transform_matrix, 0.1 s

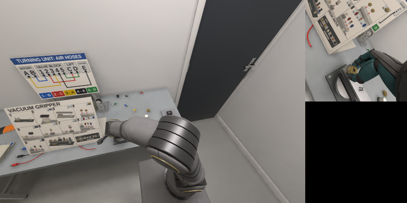R 361 308 937, -2 0 -100, 94 34 -1, 21, tips 12 21 104, 18 54 106, 3 55 105. Base. Camera 19 142 1518, 68 -15 -72, -21 -98 0
matrix: -0.343 0.939 -0.015 0.361 0.939 0.343 0.004 0.308 0.009 -0.013 -1.000 0.937; gripper: 0.021; thumb: 0.012 0.021 0.104; index: 0.018 0.054 0.106; middle: 0.003 0.055 0.105
base: 0.000 0.000 0.000

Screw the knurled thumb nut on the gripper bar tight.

matrix: 0.167 0.986 0.000 0.362 0.986 -0.167 -0.006 0.309 -0.006 0.001 -1.000 0.937; gripper: 0.006; thumb: 0.016 0.030 0.102; index: 0.017 0.044 0.102; middle: 0.004 0.049 0.103
